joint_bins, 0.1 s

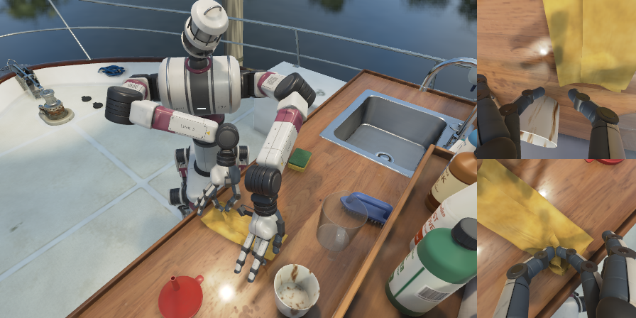R joints 128 -1 73 86 -94 -78 170, 625 72 39, 45 -10 -89, 9 -98 15, 0, tips 0 -12 145, 23 78 145, 0 5 147, -23 87 141. L joints 133 14 44 60 -63 -59 -11, 799 194 41, 35 8 -93, -65 74 -18, 37, tips 0 28 145, 23 -103 129, 0 -27 146, -23 -102 130. Torso joints 127. Camera 1166 85 762, -72 5 -69, 7 100 0

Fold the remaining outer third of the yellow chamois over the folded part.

128 128 128 128 128 128 128 0 128 127 128 128 129 127 128 129 129 128 128 128 128 128 128 128 128 128 128 75 128 128 128 128 128 128 128 128 128 128 128 128 128
